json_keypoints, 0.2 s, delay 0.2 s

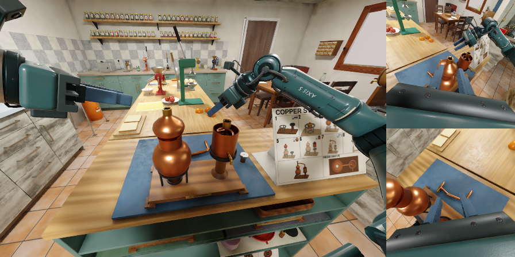R 529 -230 264, 51 43 -74, 64 -77 -1, 42. L 404 41 377, 47 -78 -40, -86 -52 0, 33. Base. Head -17 31. Camera 116 -26 458, 82 -24 -51, -28 -96 0
{"right": {"points": [467.8, -281.8, 353.3, 509.3, -206.2, 264.3, 549.0, -254.0, 263.9]}, "left": {"points": [346.7, 135.3, 424.8, 381.0, 27.6, 376.6, 426.0, 54.7, 376.7]}, "base": [0.0, 0.0, 0.000], "head": [-0.288, 0.540]}

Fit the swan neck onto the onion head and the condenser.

{"right": {"points": [521.1, -293.7, 309.8, 538.6, -208.4, 221.5, 590.3, -243.1, 220.2]}, "left": {"points": [346.9, 135.4, 424.9, 381.1, 27.7, 376.7, 426.1, 54.8, 376.8]}, "base": [-0.2, -0.1, 0.000]}
